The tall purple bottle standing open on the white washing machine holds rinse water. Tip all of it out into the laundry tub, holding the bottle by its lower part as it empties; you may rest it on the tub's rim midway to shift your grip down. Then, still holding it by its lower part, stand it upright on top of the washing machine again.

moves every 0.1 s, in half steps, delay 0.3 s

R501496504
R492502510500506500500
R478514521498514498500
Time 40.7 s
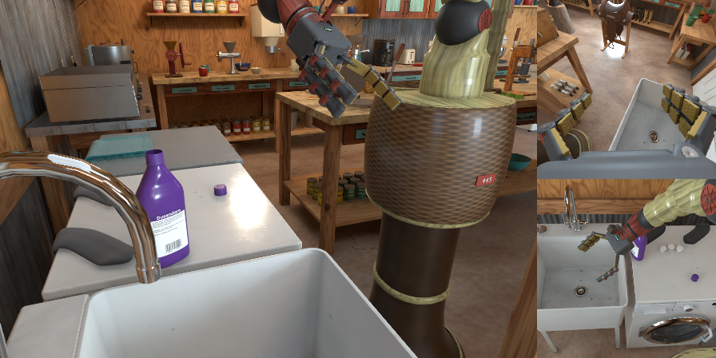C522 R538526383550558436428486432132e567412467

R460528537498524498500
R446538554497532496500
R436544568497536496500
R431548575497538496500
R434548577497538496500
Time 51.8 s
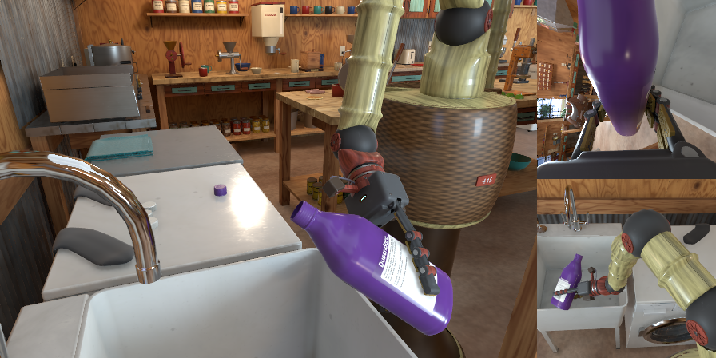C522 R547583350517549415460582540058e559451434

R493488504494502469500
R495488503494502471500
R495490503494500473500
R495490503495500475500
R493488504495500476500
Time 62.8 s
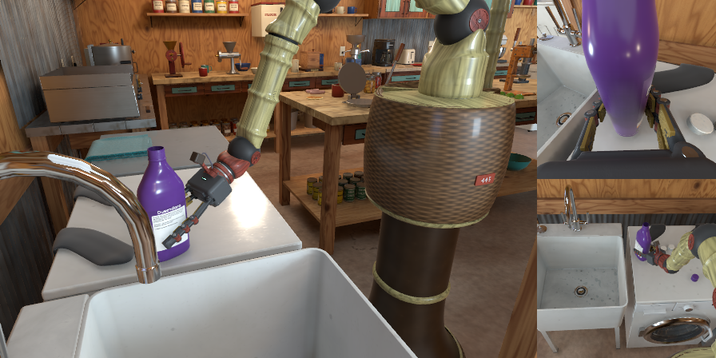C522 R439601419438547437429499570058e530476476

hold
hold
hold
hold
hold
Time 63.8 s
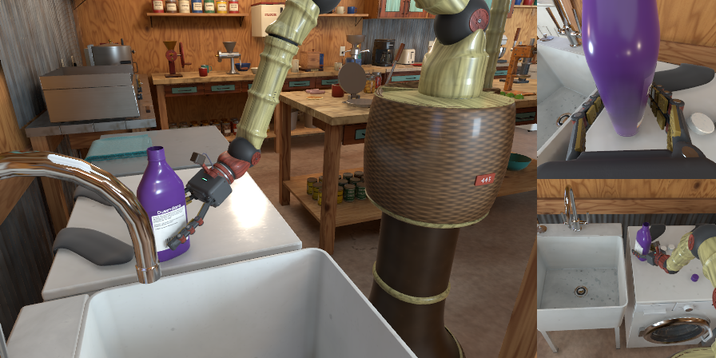C522 R439601419438546437429499570085e529477476

R549458549
R559450560
R564448565
R561452561
R554458554
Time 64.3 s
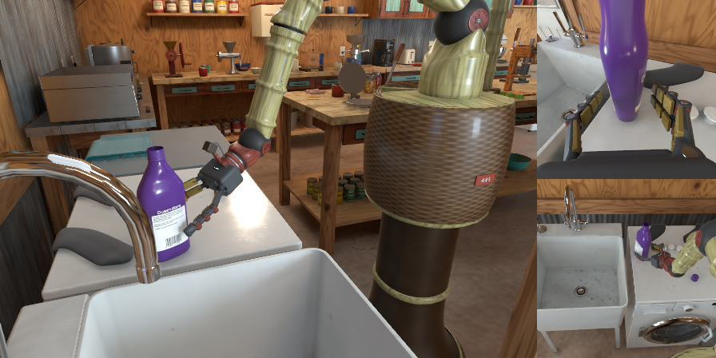C522 R447595427437546437429499570101e532470479

R543464542
R533474532
R520482520500498500500
R510490508
hold
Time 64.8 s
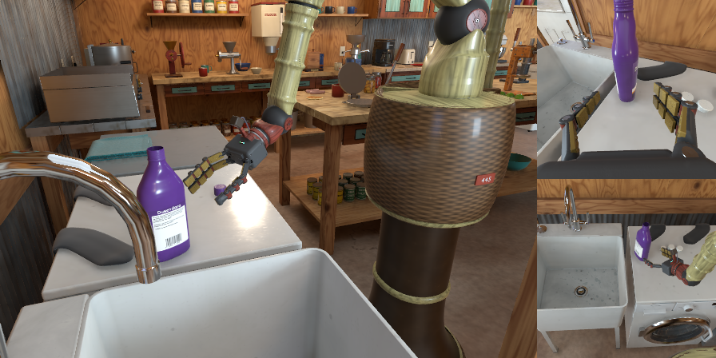C522 R461585441437546437429499570105e538456489

hold
hold
R504496501
hold
R504496501
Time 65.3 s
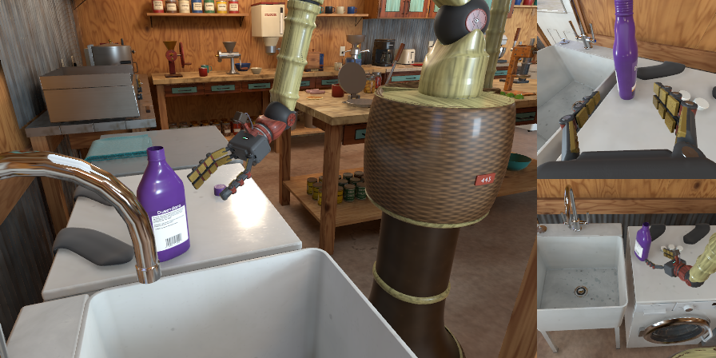C522 R462584443438547437428499570105e539453491

hold
hold
hold
hold
hold
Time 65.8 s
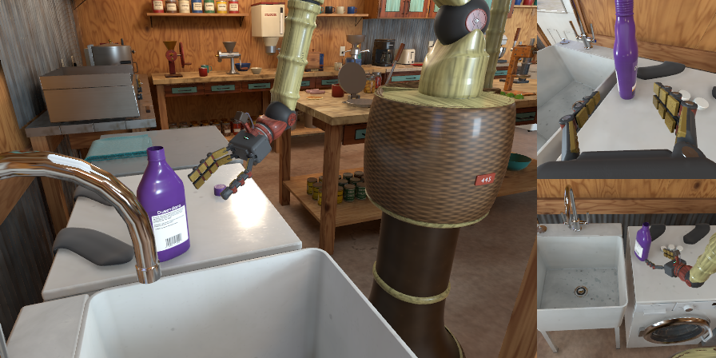C522 R463583443438547437428499570105e539453491

hold
hold
hold
hold
hold
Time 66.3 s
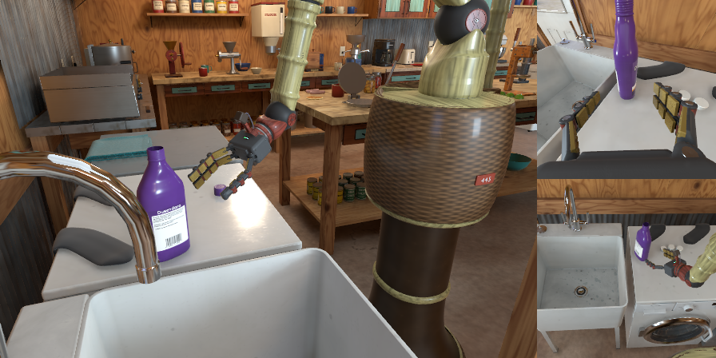C522 R463584443438547437428499570105e539453491

hold
hold
hold
hold
hold
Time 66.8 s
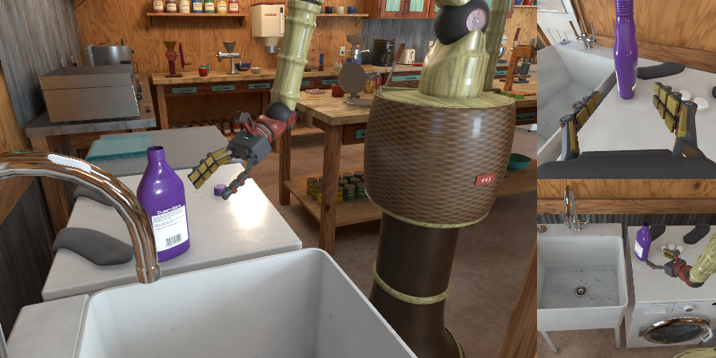C522 R463584443438547437428499570105e539453491

hold
hold
hold
hold
hold
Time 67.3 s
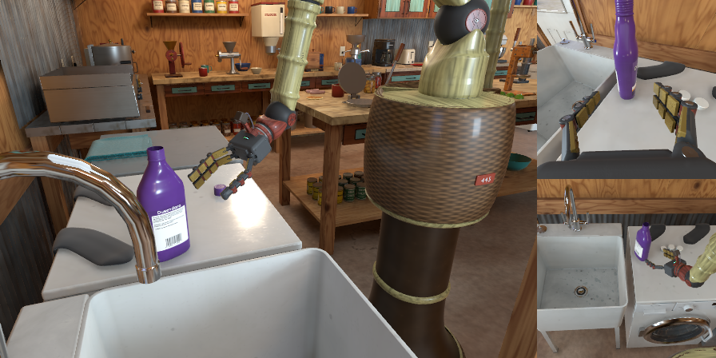C522 R463584443438547437428499570105e539453491

done
